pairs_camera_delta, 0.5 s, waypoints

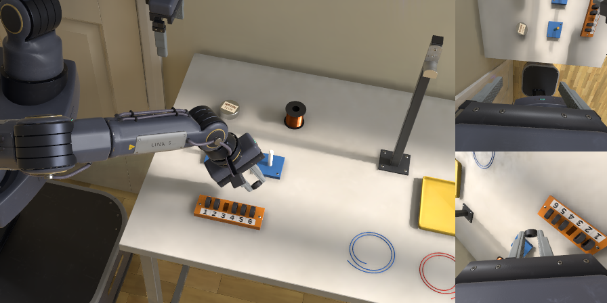R 56 64 1455, 44 48 76, -81 57 11, 24. L -120 -254 1437, -2 61 79, -24 77 -59, 110. Camera 1268, 1 -61 -79

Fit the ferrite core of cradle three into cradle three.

R: position x=-40 y=+12 z=-2 rotation rx=-23.8 ry=-8.0 rz=-22.0 grip=-24 | L: position x=+0 y=+0 z=+0 rotation rx=+0.0 ry=+0.1 rz=+0.0
